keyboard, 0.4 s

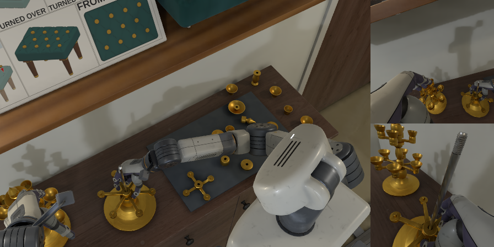R -179 1228 576, -19 90 -39, -89 1 46, 28, tips 15 17 124, 15 76 126, 6 43 74, -10 40 64, -22 40 58. L -269 830 335, 25 94 24, 68 0 -73, 96, tips 15 12 123, 21 -106 124, 4 -106 125, -13 -107 122, -28 -104 102. Base. Camera 1351, 1 83 56, 100 -1 0

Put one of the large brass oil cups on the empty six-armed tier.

R> d5 r21 w9 x1 ring 0 0 1 little 0 0 1
